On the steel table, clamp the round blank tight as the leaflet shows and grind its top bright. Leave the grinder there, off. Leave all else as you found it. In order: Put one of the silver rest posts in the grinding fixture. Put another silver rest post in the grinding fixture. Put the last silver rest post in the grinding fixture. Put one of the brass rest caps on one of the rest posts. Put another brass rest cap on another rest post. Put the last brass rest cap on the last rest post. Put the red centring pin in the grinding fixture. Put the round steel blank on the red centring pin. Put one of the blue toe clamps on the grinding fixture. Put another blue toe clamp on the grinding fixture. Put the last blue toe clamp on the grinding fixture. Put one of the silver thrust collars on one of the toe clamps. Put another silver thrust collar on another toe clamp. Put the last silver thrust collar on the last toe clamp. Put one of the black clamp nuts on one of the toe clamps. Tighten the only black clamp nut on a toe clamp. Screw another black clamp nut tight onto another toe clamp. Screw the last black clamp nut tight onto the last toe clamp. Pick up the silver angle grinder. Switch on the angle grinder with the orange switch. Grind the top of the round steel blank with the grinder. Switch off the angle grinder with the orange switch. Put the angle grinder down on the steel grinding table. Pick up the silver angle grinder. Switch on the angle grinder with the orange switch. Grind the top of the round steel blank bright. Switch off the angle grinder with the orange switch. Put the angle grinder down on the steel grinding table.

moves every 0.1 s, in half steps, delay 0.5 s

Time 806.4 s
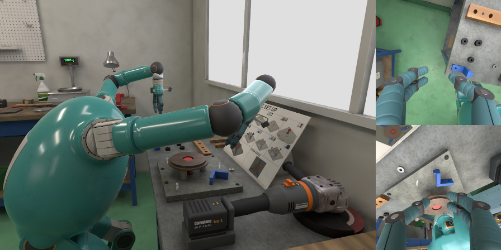C515 R536571458452588497478485404032t500475646i512524647m488524647e521534401 L454566582500600500540500408039t500529646i512473647m488472647e385528599

R488538490509504497500e491498462
R485550487513504496500e487512446
R482560484514506498500e486522442
R482556487514506498500e484520446
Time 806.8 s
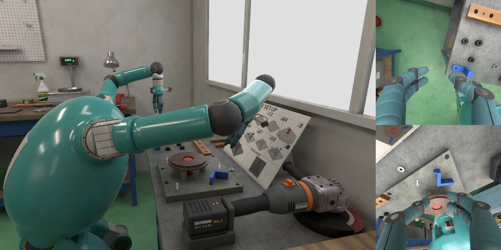C515 R536572458452588498478486403032t500475646i512524647m488524647e521535400 L454566582500600500540500408039t500529646i512473647m488472647e385528599

R485542490511504497500e488514461
R492522494e491506476
R497512497504500499500
R499508499
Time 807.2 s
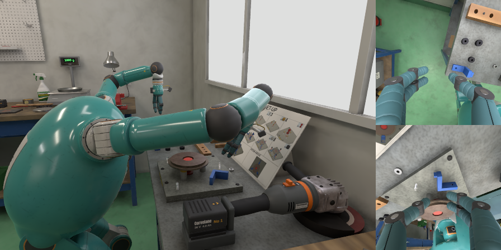C515 R532582456454589507475494403032t500475646i512524647m488524647e519537390 L454566582500600499540499408039t500529646i512473647m488472647e385527599

R500504500
hold
hold
hold
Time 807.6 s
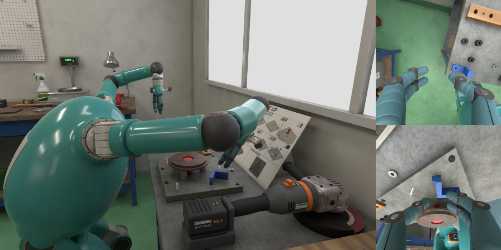C515 R530588455455589512473500404032t500475646i512524647m488524647e517538384 L454566582500600500540499408039t500529646i512473647m488472647e385528599

R500510500
R499520499497502500500
R496530498
R497536500
